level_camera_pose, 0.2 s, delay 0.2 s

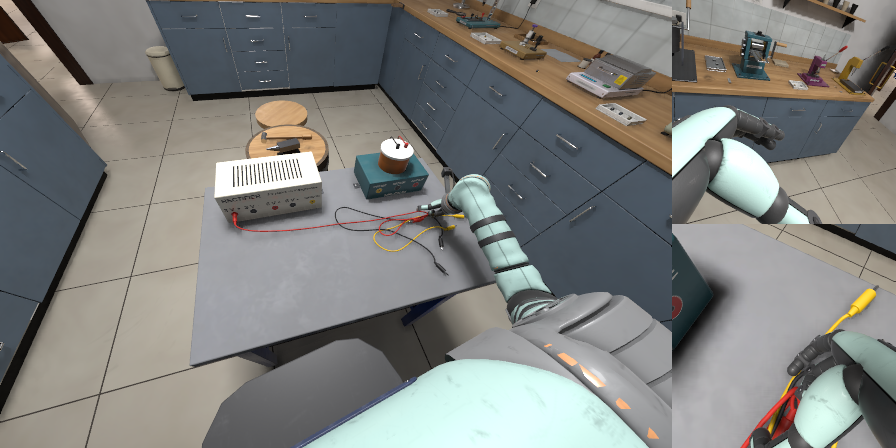R 321 566 468, -63 73 27, 78 59 21, 36, tips 13 5 95, 13 71 94, 6 37 63. L -498 45 167, -11 48 87, 98 -12 18, 81, tips 13 10 103, 18 -89 104, 3 -89 105. Base. Head -23 47. Camera 587, 5 81 58, 100 -6 0
R580642367437573527578559521036t500500500i500500500m500500500 L376511292489548587598488518081t500500500i500500500m500500500 B500500500 E500500

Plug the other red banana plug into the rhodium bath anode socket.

R582641366437573526577560521044i499516500 E500499
